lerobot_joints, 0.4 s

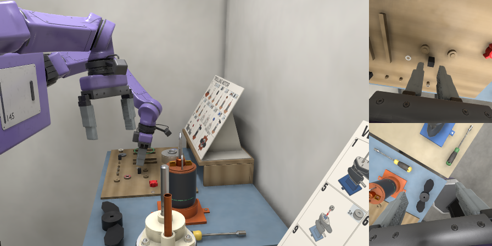R joints 123 46 77 121 -37 -113 -31, 413 -146 335, 13 -11 -98, -63 -77 0, 94. L joints 116 65 32 111 79 75 24, 387 341 62, -21 -4 -98, 18 -98 0, 28. Torso joints 745. Base. Camera 598 -827 535, -3 97 -26, 100 3 0
{"right_j1.pos": 123.2, "right_j2.pos": 45.9, "right_j3.pos": 77.3, "right_j4.pos": 121.4, "right_j5.pos": -36.9, "right_j6.pos": -112.8, "right_j7.pos": -31.1, "right_grip.pos": 100, "left_j1.pos": 116.4, "left_j2.pos": 65.1, "left_j3.pos": 32.1, "left_j4.pos": 110.6, "left_j5.pos": 78.6, "left_j6.pos": 74.6, "left_j7.pos": 24.3, "left_grip.pos": 30, "t1.pos": 745.5, "forward.pos": 0.0, "left.pos": 0.0, "turn_left.pos": 0.0}

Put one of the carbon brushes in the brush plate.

{"right_j1.pos": 123.3, "right_j2.pos": 45.9, "right_j3.pos": 77.3, "right_j4.pos": 121.5, "right_j5.pos": -36.9, "right_j6.pos": -112.8, "right_j7.pos": -31.1, "right_grip.pos": 100, "left_j1.pos": 110.5, "left_j2.pos": 62.6, "left_j3.pos": 33.4, "left_j4.pos": 107.6, "left_j5.pos": 80.3, "left_j6.pos": 69.8, "left_j7.pos": 25.8, "left_grip.pos": 30, "t1.pos": 745.5, "forward.pos": 0.0, "left.pos": 0.0, "turn_left.pos": 0.0}
